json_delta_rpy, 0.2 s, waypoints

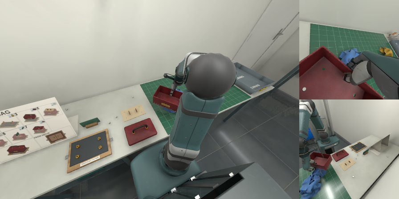R 437 -217 165, -17 32 -93, 63 -69 -36, 9, tips 16 35 124, 24 59 126, 7 59 126. Base. Head -23 49. Camera 12 143 712, 60 -25 -76, -39 -92 0

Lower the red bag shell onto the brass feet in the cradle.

{"arm": {"position": {"x": -26.6, "y": -39.3, "z": 8.8}, "rotation": {"roll": 0.2, "pitch": 0.5, "yaw": -6.0}, "grip": 0.00, "thumb": {"thumb_x": -0.1, "thumb_y": 2.1, "thumb_z": -0.5}, "index": {"index_x": -0.2, "index_y": -0.8, "index_z": -0.2}, "middle": {"middle_x": -0.3, "middle_y": -3.0, "middle_z": -1.2}}}
